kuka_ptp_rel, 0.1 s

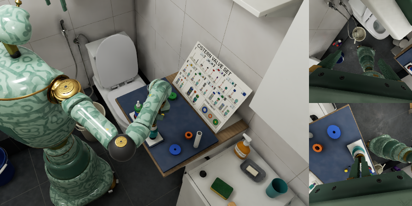R joints 98 111 -94 119 -127 121 98, 223 -514 170, -13 7 -99, -76 64 15, 6. L joints 135 38 -113 84 162 -121 83, 478 245 392, 0 0 -100, 0 -100 0, 110. Torso joints 420. Base. Camera -319 -826 1115, 53 30 -79, 50 -87 1

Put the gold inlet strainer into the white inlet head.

R: PTP_REL {A1 -0.11, A2 -0.30, A3 -0.20, A4 -0.30, A5 0.04, A6 -0.04, A7 0.02}
R: GRIP(0.0)
L: PTP_REL {A1 -0.04, A2 -0.06, A3 0.00, A4 -0.09, A5 0.00, A6 0.00, A7 -0.03}
